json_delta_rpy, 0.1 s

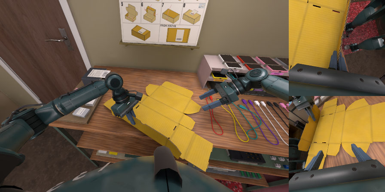R 512 -217 112, -9 73 -68, 96 -13 -26, 90. L 392 101 61, -23 -36 -91, -89 46 4, 3. Base. Head 8 45. Camera 110 12 519, 70 10 -71, 14 -99 0

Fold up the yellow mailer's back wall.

{"right": {"position": {"x": 0.2, "y": -0.3, "z": -0.4}, "rotation": {"roll": 2.2, "pitch": 3.2, "yaw": -1.3}}, "left": {"position": {"x": -2.9, "y": -5.8, "z": 6.3}, "rotation": {"roll": 0.1, "pitch": 0.7, "yaw": 3.6}, "grip": 0.00}}
